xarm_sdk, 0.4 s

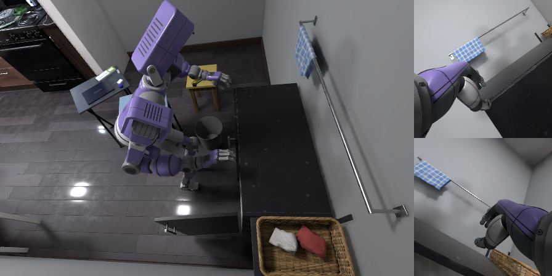R 414 -235 889, 92 2 -39, 39 1 92, 36, tips 15 21 124, 21 73 125, 4 72 125, -13 73 121. L 390 284 846, 66 -21 -72, -69 22 -69, 37, tips 15 -21 124, 21 -73 125, 4 -73 125, -13 -73 122. Base. Camera 439 -645 1750, -15 52 -84, 99 4 -15
right.set_servo_cartesian([414.1, -235.3, 889.1, 112.8, 0.0, 91.3])
right.set_gripper_position(323)
right.move_thumb(14.9, 21.0, 124.2)
right.move_index(20.7, 72.5, 125.4)
right.move_middle(4.0, 72.4, 125.2)
right.move_ring(-12.5, 73.3, 121.4)
left.set_servo_cartesian([390.3, 284.2, 845.9, -136.4, 0.1, -108.0])
left.set_gripper_position(330)
left.move_thumb(15.0, -20.9, 124.1)
left.move_index(20.7, -73.2, 125.1)
left.move_middle(4.2, -73.2, 125.2)
left.move_ring(-12.6, -73.5, 121.9)
base.move(0.0, 0.0, 0.0)

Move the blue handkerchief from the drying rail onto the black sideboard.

right.set_servo_cartesian([466.0, -189.4, 934.5, 111.0, -0.3, 94.1])
right.set_gripper_position(338)
right.move_thumb(15.0, 20.0, 124.2)
right.move_index(20.7, 73.2, 125.3)
right.move_middle(4.0, 73.1, 125.1)
right.move_ring(-12.5, 74.0, 121.3)
left.set_servo_cartesian([452.2, 287.4, 886.3, -129.6, -0.2, -104.0])
left.set_gripper_position(337)
left.move_thumb(15.1, -20.2, 124.1)
left.move_index(20.7, -73.7, 125.1)
left.move_middle(4.3, -73.5, 125.2)
left.move_ring(-12.6, -73.8, 121.8)
base.move(0.2, -0.1, 0.0)
